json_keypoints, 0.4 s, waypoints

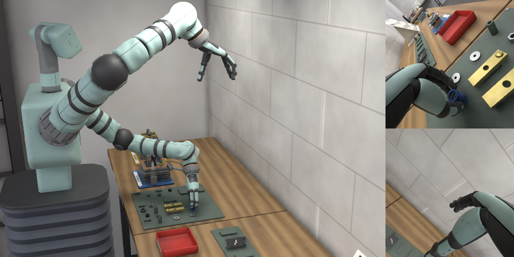R 484 -284 1464, 0 0 -100, 100 0 0, 81, tips 13 -10 103, 18 89 104, 3 90 105. L 468 4 913, 0 0 -100, -2 100 0, 23, tips 13 -22 105, 20 -57 105, 6 -57 105. Base. Camera 85 -1639 1756, 22 93 -30, 97 -24 -3
{"right": {"points": [484.3, -284.7, 1584.2, 434.1, -284.4, 1464.2, 534.7, -284.4, 1464.3], "thumb": [12.6, -10.3, 103.3], "index": [17.8, 89.0, 104.3], "middle": [3.4, 89.6, 105.3]}, "left": {"points": [468.0, 4.2, 1032.8, 467.2, 25.4, 912.8, 468.2, -17.3, 912.8], "thumb": [13.2, -21.6, 104.5], "index": [20.1, -57.2, 105.4], "middle": [5.7, -56.7, 105.4]}, "base": [0.0, 0.0, 0.000]}

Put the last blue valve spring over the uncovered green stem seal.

{"right": {"points": [484.3, -284.7, 1584.2, 434.1, -284.5, 1464.1, 534.7, -284.5, 1464.2]}, "left": {"points": [468.0, 4.4, 1032.9, 467.5, 15.1, 912.8, 468.0, -6.9, 912.9], "thumb": [12.2, -22.6, 104.7], "index": [20.1, -48.4, 105.5], "middle": [5.7, -53.1, 105.6]}}
